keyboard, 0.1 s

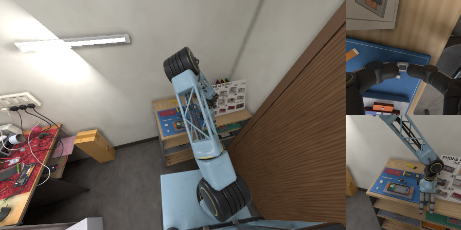R 288 830 652, 3 100 -5, 46 -6 -89, 11, tips 0 -19 158, 30 108 169, 0 15 160, -30 109 169. Camera 852, 0 75 66, 100 0 0

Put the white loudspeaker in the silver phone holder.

> a1 r11 s1 x11 index 0 1 -1 ring 0 1 -2
